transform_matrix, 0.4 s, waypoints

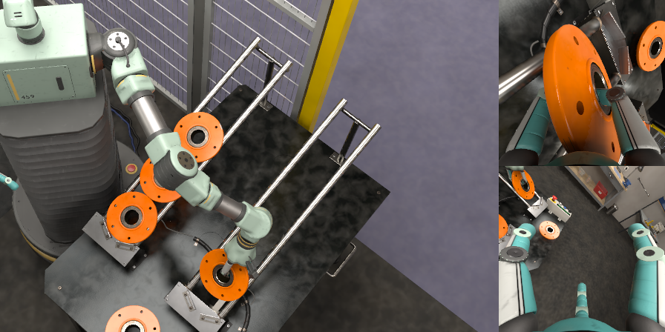R 474 -125 553, 69 52 -49, 68 -71 19, 142, tips 0 -82 147, 71 41 147, -71 41 147. L 581 454 121, 27 -34 -90, 58 -70 43, 2, tips 0 -7 129, 7 -7 146, -9 -7 146. Base. Camera 1169 242 2052, -43 16 -89, 17 98 9
right matrix: 0.249 0.675 0.694 0.474 0.467 -0.712 0.525 -0.125 0.849 0.193 -0.493 0.553; gripper: 0.142; thumb: 0.000 -0.082 0.147; index: 0.071 0.041 0.147; middle: -0.071 0.041 0.147
left matrix: 0.772 0.576 0.268 0.581 0.635 -0.696 -0.335 0.454 -0.007 0.429 -0.903 0.121; gripper: 0.002; thumb: 0.000 -0.007 0.129; index: 0.007 -0.007 0.146; middle: -0.009 -0.007 0.146
base: 0.000 0.000 0.000

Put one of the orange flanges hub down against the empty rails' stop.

right matrix: 0.248 0.675 0.695 0.472 0.465 -0.712 0.526 -0.127 0.850 0.193 -0.490 0.554
left matrix: 0.770 0.572 0.284 0.573 0.638 -0.693 -0.336 0.464 0.004 0.440 -0.898 0.098; gripper: 0.004; thumb: 0.000 -0.013 0.123; index: 0.004 0.007 0.141; middle: -0.007 0.005 0.142
